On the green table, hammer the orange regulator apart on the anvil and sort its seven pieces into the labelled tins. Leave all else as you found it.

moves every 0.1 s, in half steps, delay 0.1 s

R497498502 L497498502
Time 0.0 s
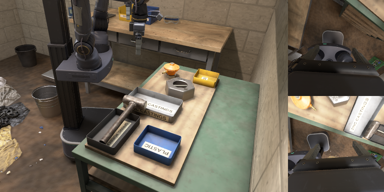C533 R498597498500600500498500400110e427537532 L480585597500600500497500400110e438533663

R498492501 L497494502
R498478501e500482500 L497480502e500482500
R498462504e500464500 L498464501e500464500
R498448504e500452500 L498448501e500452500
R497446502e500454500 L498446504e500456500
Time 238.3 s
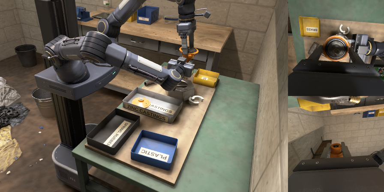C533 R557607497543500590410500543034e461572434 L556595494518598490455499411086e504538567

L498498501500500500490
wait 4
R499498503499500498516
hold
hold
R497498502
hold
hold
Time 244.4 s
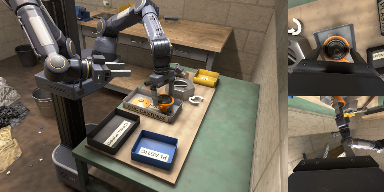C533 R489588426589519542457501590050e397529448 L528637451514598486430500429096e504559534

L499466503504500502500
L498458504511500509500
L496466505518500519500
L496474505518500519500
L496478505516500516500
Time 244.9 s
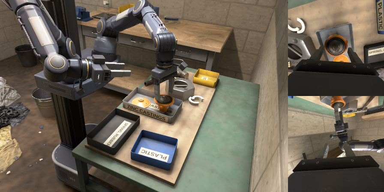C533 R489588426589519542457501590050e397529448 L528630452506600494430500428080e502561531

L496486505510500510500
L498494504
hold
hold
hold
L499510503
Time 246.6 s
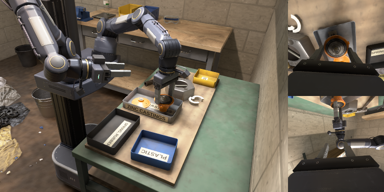C533 R489588426589519542457501590050e397528448 L528635452501600500430500429080e501569525

hold
hold
L499504503500500500497
hold
L499504503500500500497
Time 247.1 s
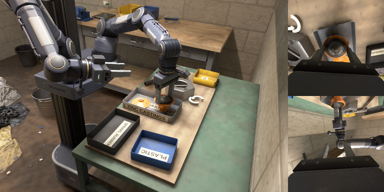C533 R489588426589519542457501590050e397529448 L528635451500600500430500429074e501570525

hold
L498504504500500500497
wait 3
L498478504
L498456504
L499440503
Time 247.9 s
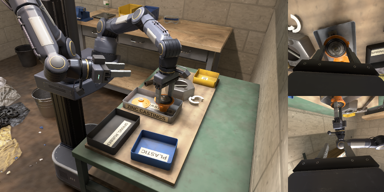C533 R489588426589519542457501590050e397529448 L528635452500600500430500429072e501569525

L498446504
L498464501
L498484501
L499496503
hold
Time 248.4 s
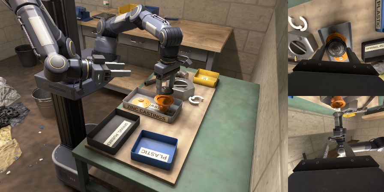C533 R489588426589519542457501590050e397528448 L528624451500600500430500429072e499567524

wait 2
B500497500
B500488500
B500476500
B500462499
B500451499
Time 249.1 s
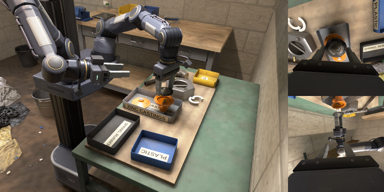C533 R488588423589519542457501590050e395529444 L526624448500600500430500429072e497567520

B499442499
B499436499
B499433498
B500433498
B500434498
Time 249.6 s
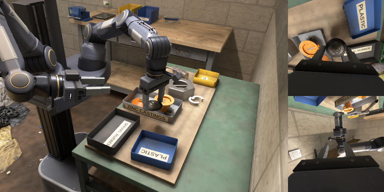C533 R474588395589519542457501590050e382529418 L513624420500600500430500429072e484567493

B500442499
B500450499
B500459499
B500472499
B500485500
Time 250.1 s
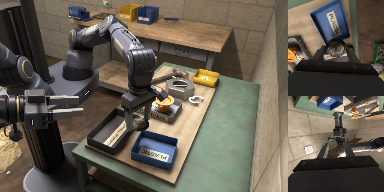C533 R461588368589519542458501591050e370528392 L500624393500600500429500429072e472567467

hold
L500498507
hold
hold
hold
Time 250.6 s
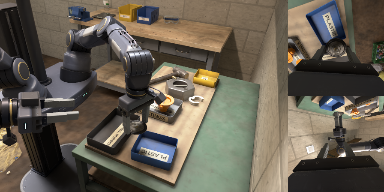C533 R460588366589519542458501591050e368528389 L499624391500600500429500429072e471567464

hold
hold
L482504527
L463512549
L451516570
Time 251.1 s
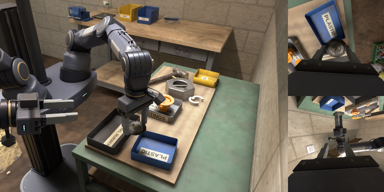C533 R460588365589519542458501591050e368528389 L498625391500600500429500429072e471565466

L446518573
L444522574
L446526573
L455542562
L467558547
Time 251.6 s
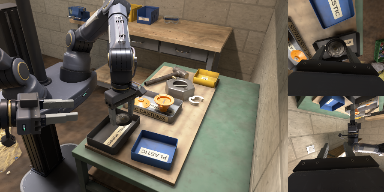C533 R460588365589519542458501591050e368529388 L485630409500600500429500429072e474548483

L479572526e514516500
L491572511
L498560504
L499540503500500500508
L499520503
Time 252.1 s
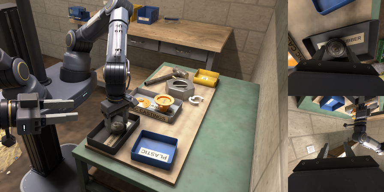C533 R460588365589519542458501591050e368529389 L480647415500600500429500429072e477551484

hold
hold
hold
hold
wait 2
L498462501
